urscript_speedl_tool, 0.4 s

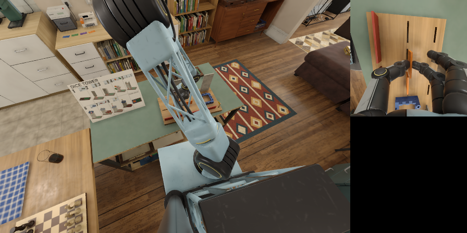R 23 747 552, -23 97 5, -25 -11 96, 0, tips 0 -7 174, 30 55 178, 0 15 175, -30 54 178. Camera 844, 0 87 49, 100 0 0

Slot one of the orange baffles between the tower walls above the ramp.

speedl(in_tool([0.005, 0.052, -0.253, 0.02, 0.16, 0.43]), a=5)
rq_move(255)
set_thumb([0.000, 0.000, 0.000])
set_index([0.000, 0.000, 0.000])
set_middle([0.000, 0.000, 0.000])
set_ring([0.000, 0.000, 0.000])
